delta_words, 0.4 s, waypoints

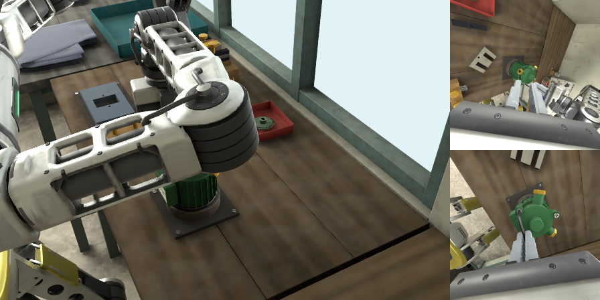R -110 497 690, 2 100 -5, 96 -1 29, 4. L -92 409 905, 24 71 -67, 24 -71 -66, 18. Base. Camera 679, -2 60 80, 100 3 0

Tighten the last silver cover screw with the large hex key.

R left 20 near 2 cw 25 close 4 L down 1 tipaway 0 B500500500
